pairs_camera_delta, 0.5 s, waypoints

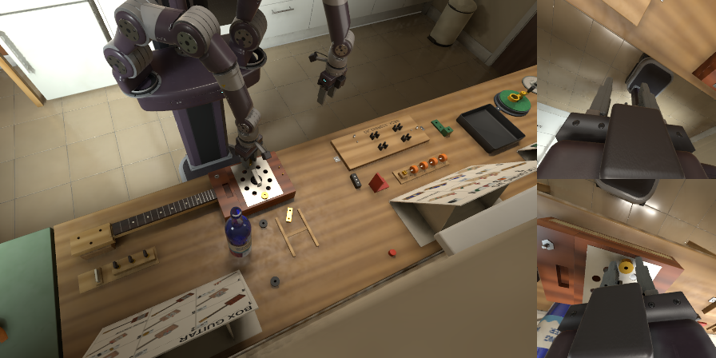R -71 -66 1045, -4 50 86, 60 -68 42, 32. L 218 -312 1072, -6 49 87, -72 58 -38, 48. Base. Camera 948, 5 -50 -86

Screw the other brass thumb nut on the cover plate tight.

R: position x=-1 y=+0 z=-1 rotation rx=-0.8 ry=+11.5 rz=+19.1 grip=-32 | L: position x=+0 y=+0 z=+0
